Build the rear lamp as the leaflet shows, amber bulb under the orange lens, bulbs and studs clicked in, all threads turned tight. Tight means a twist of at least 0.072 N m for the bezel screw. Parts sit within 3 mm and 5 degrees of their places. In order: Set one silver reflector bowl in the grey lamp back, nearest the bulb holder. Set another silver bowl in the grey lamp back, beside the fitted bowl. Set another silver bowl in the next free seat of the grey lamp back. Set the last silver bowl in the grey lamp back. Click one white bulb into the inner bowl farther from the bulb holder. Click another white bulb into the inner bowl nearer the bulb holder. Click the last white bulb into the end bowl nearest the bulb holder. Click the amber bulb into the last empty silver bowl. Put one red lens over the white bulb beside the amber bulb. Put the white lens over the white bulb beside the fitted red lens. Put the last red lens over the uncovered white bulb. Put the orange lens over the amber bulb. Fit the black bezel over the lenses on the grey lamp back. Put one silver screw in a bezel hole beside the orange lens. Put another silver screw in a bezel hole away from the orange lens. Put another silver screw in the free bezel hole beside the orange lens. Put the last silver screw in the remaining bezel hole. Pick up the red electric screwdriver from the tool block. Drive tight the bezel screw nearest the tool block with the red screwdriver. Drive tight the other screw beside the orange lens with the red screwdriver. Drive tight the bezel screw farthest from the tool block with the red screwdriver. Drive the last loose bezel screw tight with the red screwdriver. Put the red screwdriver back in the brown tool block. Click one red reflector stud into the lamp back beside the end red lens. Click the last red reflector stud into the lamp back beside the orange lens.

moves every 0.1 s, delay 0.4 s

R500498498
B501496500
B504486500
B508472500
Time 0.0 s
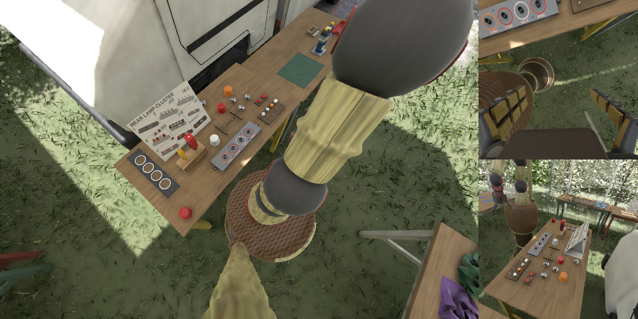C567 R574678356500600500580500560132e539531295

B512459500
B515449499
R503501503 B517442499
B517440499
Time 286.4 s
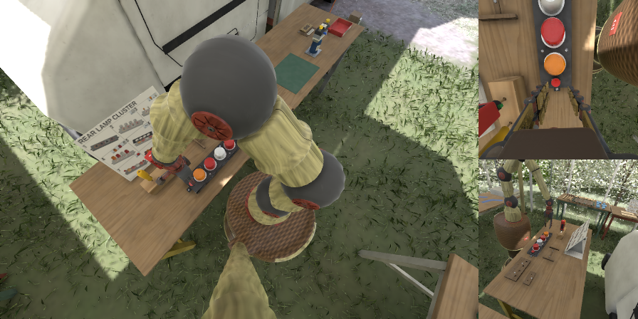C567 R440690307499600500577501436046e500536285

hold
R502497500
hold
hold
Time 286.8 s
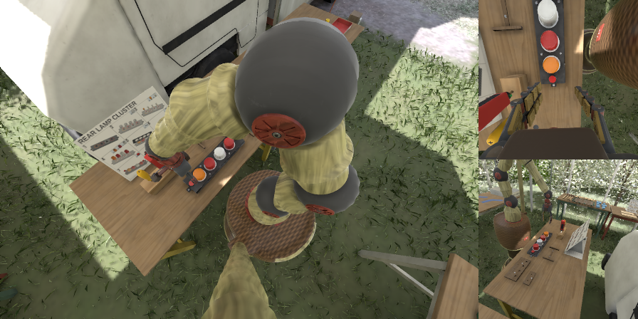C567 R443675305499600500577501436079e512531281

hold
hold
hold
hold
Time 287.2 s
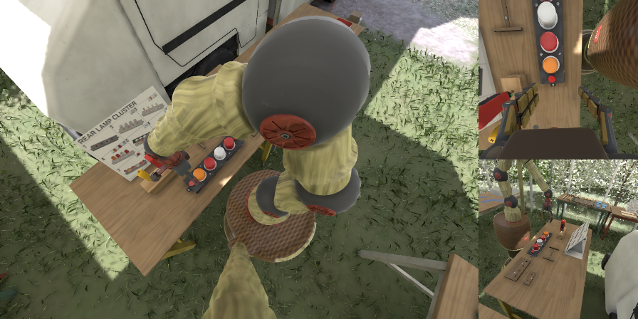C567 R443674305500600500577500436090e514531280

hold
hold
hold
hold
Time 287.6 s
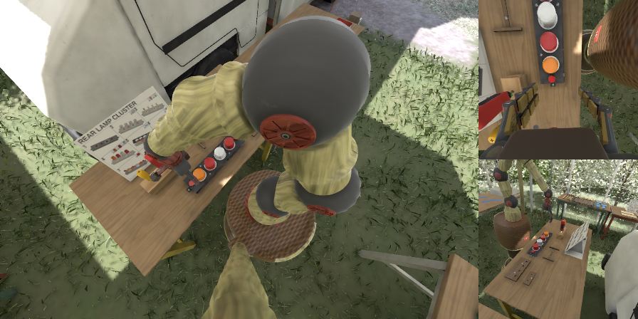C567 R443674305500600500577500436090e514531280

hold
hold
hold
hold
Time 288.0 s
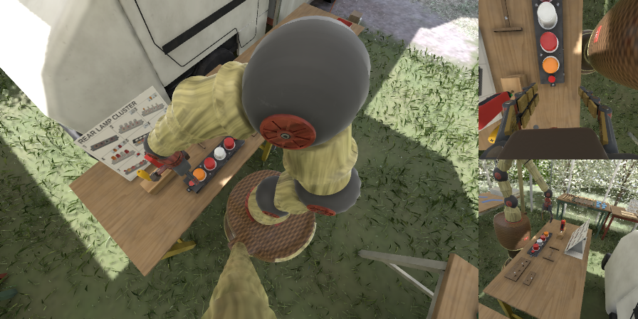C567 R443674305500600500577500436090e514531280

done
